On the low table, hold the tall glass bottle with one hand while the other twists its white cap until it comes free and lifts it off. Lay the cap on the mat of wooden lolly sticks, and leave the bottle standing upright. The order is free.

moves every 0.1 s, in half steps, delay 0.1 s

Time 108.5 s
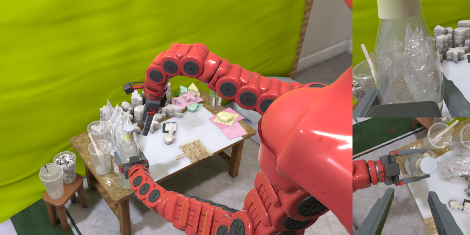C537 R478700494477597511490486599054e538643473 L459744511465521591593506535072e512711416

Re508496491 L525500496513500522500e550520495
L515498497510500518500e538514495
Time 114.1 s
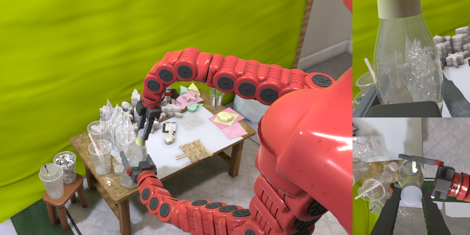C537 R476709495478597510551521416033e536638475 L465741509462507592591519537072e520715415

R497498505533352483500
R497498505533350483500
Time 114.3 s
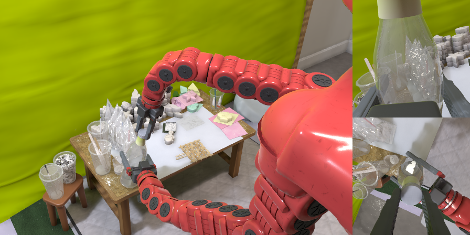C537 R476709495478597511579524444033e536638475 L464741509462507592591519537072e520715415

R497496505533352483500
R498496503530370485500 L493510508501502498500
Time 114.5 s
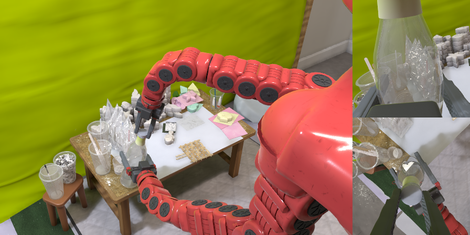C537 R476709495478597511595524481033e536638475 L464741509462508592591518537072e520715415

R498496503523396488500
R497498505514432492500
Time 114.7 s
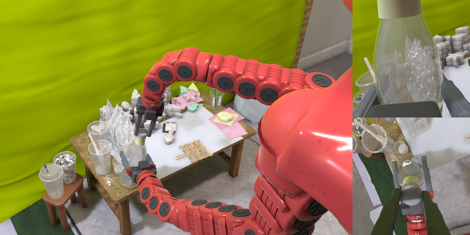C537 R476709495478597511596519520033e536638475 L464742509462508592591518536072e520715415

hold
hold
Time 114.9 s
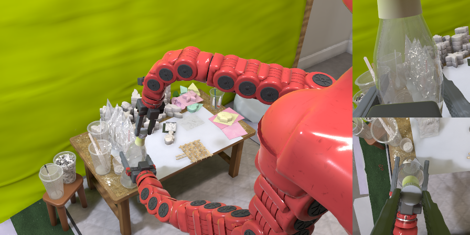C537 R476709495478597511589515543033e536637475 L464742509462508592592517536072e519715415

R495502504
R495502504500498500500
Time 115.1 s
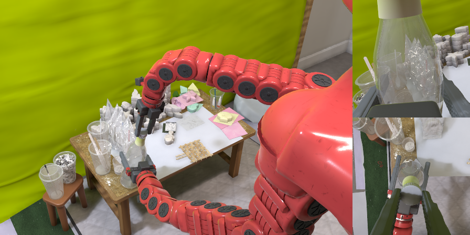C537 R476709495478597510587514548033e536638475 L464742509462508592592518536072e519715415

hold
hold
